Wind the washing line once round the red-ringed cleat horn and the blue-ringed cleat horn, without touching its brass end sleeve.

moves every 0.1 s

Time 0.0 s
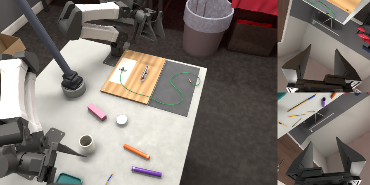C550 R456661309598517491513471595075 L522661462576515437557530576075

L500500500500500500496
L505502497502501504500
L514505491505502510492
L525510484510504517500
L534514477516506523492
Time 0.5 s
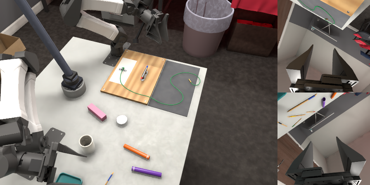C550 R456661309598517491513471595075 L529663458570531436556532577055

L539517473522509524500
L540520472526511523492
L540521473528513520500
L540521474529515517493
L540522475531517515500
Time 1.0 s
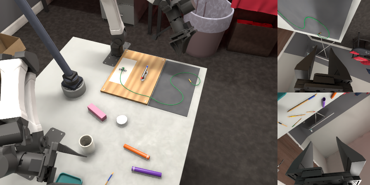C550 R456661309598517491513471595075 L549671445542575449562518576040

L539522476531518512492
L537526476527516509500
L532532477520513506496
L524534481513508503500
L514530487
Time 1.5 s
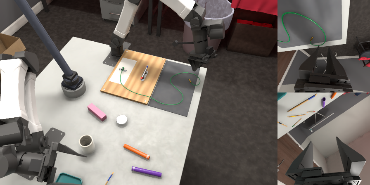C550 R456661309598517491513471595075 L564684435524593471575500566028

L506520492
L503510496
hold
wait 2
L501502501
L501504502
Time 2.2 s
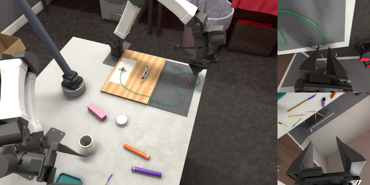C550 R456661309598517491513471595075 L565688434524593472576500565028

L501505502
L502505502
L503504502
L502505502
L501505502
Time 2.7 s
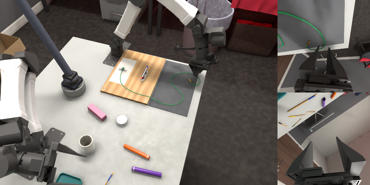C550 R456661309598517491513471595075 L565690434524593472576500565028

L501505502
L501505501
L501505500
L501505500
L501505500
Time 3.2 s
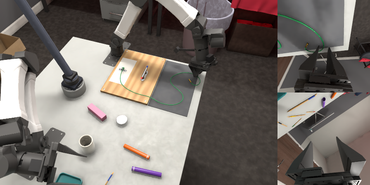C550 R456661309598517491513471595075 L566692435524593472576500565028

L501506500500501500500
L500500500500500500500
hold
L501500501
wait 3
L501502501501501500493
L502503500501501500472
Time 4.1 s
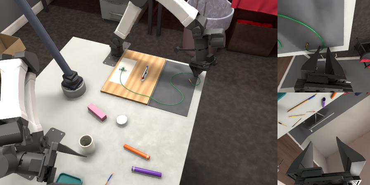C550 R456661309598517491513471595075 L566692435523593472576500565012

hold
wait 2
L501501501
L500495502
L498488503
L494480503501497500500
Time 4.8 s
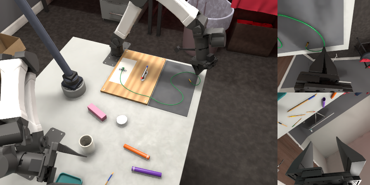C550 R456661309598517491513471595075 L566690435523593472576501565000

L491477504501494501500
L486482506501489502500
L482490507500487503500
L482496508500487503500
L485499507500489502500
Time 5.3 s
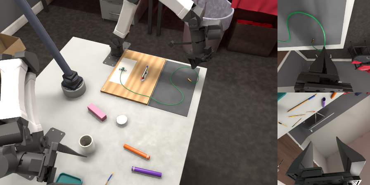C550 R456661309598517491513471595075 L559684437524594476565502576000

L491499504
L496499502
hold
hold
hold
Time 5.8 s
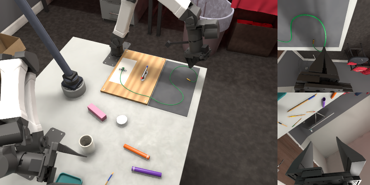C550 R456661309598517491513471595075 L557683438525594477561503579000

hold
hold
L494500503500495501500
L487499507499490501500
L479500509499485502500
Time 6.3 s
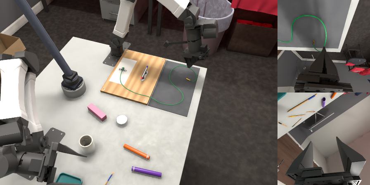C550 R456661309598517491513471595075 L555683440525594479556504583000

L474500511499482502500
L471500513499479503500
L470499514499479502500
L470499514499479502500
L469500515499478502500
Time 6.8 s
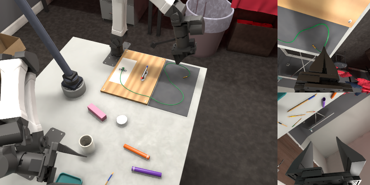C550 R456661309598517491513471595075 L541683445527595485527507596000

L469501515499478501500
L468501516499478501500
L466501516498479501500
L462502517498479501500
L457503518498480500500
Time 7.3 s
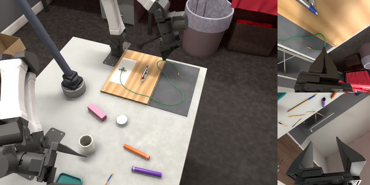C550 R456661309598517491513471595075 L528683452529595492496510599000

L454504517499483500500
L451504511499492500500
L451503505499502501500
L455502497500511501500
L462501490501517500500
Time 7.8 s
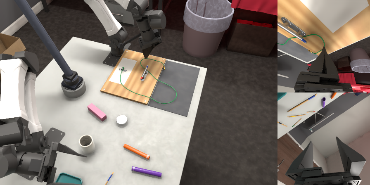C550 R456661309598517491513471595075 L504685456530595493485512598000

L468500483501520500500
L474500478500521501500
L480500473500521501500
L484499470501521500500
L486498466500521500500
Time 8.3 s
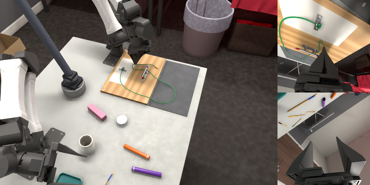C550 R456661309598517491513471595075 L492685445525595484519511598000

L486498463500521500500
L486496458500520500500
L486493454499519499500
L486485452496516499500
L487477453494513500500
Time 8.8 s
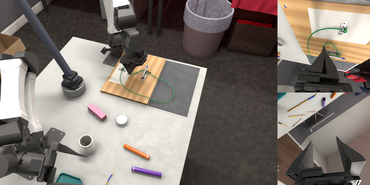C550 R456661309598517491513471595075 L486681425520595475549513586000

L487469454493510499500
L486465455492509499500
L485463456491508499500
L485462456490508499500
L485460455489507499500
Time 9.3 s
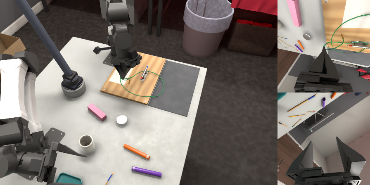C550 R456661309598517491513471595075 L480665404517590459561523576000

L485459455489507499500
L484458456489506498500
L484458457489506498500
L485458457489506498500
L486458457489506497500
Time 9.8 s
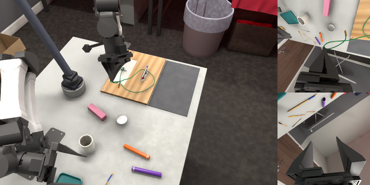C550 R456661309598517491513471595075 L473646383514580442570534563000

L487458457489505497500
L487458457489505497500
L486456455488505497500
L485456455488505496500
L485456456488505496500
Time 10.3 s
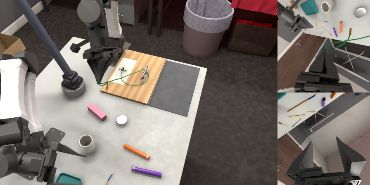C550 R456661309598517491513471595075 L466625362512567427576541550000

L486458458489505496500
L489467467491504497500
L493477477493503498500
L495485486
L497488489
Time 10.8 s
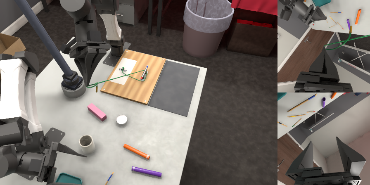C550 R456661309598517491513471595075 L463614351512560421581540542000

hold
hold
hold
L497490491
hold
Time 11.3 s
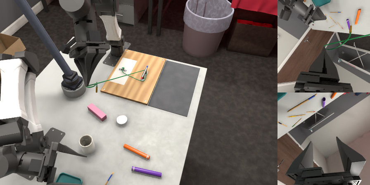C550 R456661309598517491513471595075 L463613350512560421581540543000

hold
hold
hold
hold
hold
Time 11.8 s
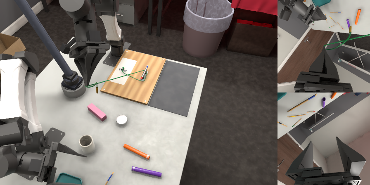C550 R456661309598517491513471595075 L463613350512560421581540543000

hold
hold
hold
hold
hold
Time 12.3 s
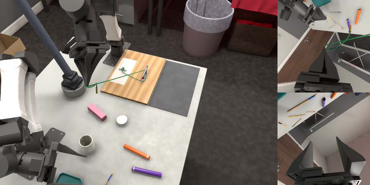C550 R456661309598517491513471595075 L463613350512560421581540543000

hold
hold
hold
hold
hold
